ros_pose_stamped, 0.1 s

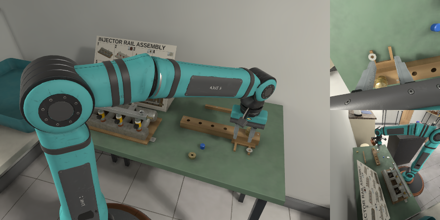R 626 -135 72, -1 1 -100, -50 87 1, 40. Camera 50 -420 671, 48 62 -62, 78 -63 -3
pose: {position: {x: 0.6264, y: -0.1348, z: 0.0717}, orientation: {x: 0.259, y: -0.966, z: -0.004, w: 0.003}}
gripper: {position: 0.0397}

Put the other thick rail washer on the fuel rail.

pose: {position: {x: 0.6439, y: -0.1637, z: 0.0549}, orientation: {x: 0.257, y: -0.966, z: -0.001, w: 0.003}}
